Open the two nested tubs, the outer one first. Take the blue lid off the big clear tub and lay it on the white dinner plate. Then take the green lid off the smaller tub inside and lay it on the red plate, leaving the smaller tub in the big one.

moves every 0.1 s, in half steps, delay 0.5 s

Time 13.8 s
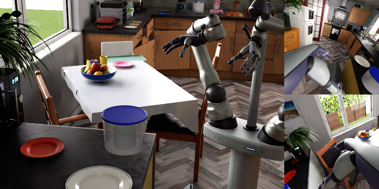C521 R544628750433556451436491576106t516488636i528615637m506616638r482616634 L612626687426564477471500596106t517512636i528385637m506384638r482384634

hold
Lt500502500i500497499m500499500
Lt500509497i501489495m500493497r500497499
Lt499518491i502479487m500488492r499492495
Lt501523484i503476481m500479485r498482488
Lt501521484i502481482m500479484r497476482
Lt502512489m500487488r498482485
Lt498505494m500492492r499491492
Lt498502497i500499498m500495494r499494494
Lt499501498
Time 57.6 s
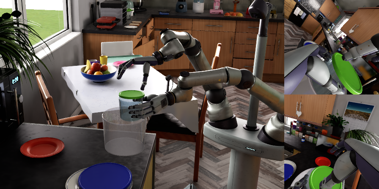C521 R492639659458581459411454501092t517497637i527605638m505606638r483606634 L495664653403519513513498599097t517507637i528392638m505394638r484398634

R489500532502474525500t500510500i499488500m500487500r501488500 Li499527501r499505500
R489502532504474524500t500510500i499495500m500488500r501493500 Li499527501r499505500
R490504531506478521500t500510500i499494500m500494500r500495500 Li499527501r499505500
R491506529507480519500t500511500m500496500r500497500 Li499527501r499505500
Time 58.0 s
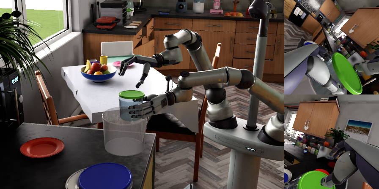C521 R490637663446568451425434490070t517504637i526590638m505592638r485590634 L495664653403519513513498599097t517507637i528392638m505394638r484398634

R492508528509480518500t500504500i500498500 Li499527501r499505500
R494512523509482518500t500506499i500495499m500497499 Li499527501r499505501
R495516522507482516500i500499500m500500499 Li499527501r499505501
R497520519506480515500t500505499i500498499m500499499 Li499527501r499505501
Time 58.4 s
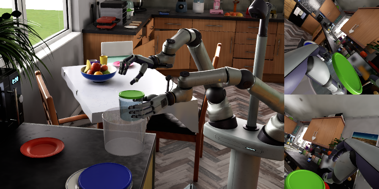C521 R488637670445559441443422476043t517516637i525576638m506576638r486576634 L495664653403519513513498599097t517507637i528392638m505394638r484398634

R500524516503478515500t501511498i500495499m500498499 Lt500458502i499527501r499504500
R502526510498476514500t499500500i500501500m500501500 Li499527501r499504500
R506530505495472509500t500505499i500498500m500499500 Li499527501r498504500
R506534502492466506500t499497501i500504501m500502501 Li499527501r499505500
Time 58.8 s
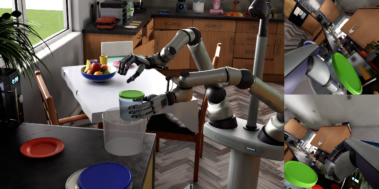C521 R486639676446555436458417463031t517525637i524573638m505572638r486574634 L495664653403519513513498599097t517507637i528392638m506394638r484398634

R506532502489464504500 Lt502459502i499527501r498505500
R507532498487464500500 Li499527501r498505500
R505526497488468498500 Li499527501r498505500
R503522497491472498500 Li499527501r498505500
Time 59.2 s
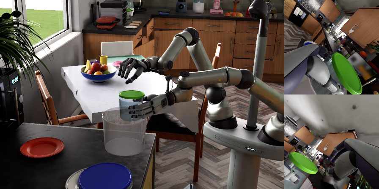C521 R487643679451551429474414456020t517533636i524569637m505571637r486573634 L495664653403519513512498599097t516507637i528392638m505394638r484397634

R501512498494482500500 Li500527501r498505500
R501506498 Li500527501r498505500
Li500526501r498505500
Li500526501r498505501
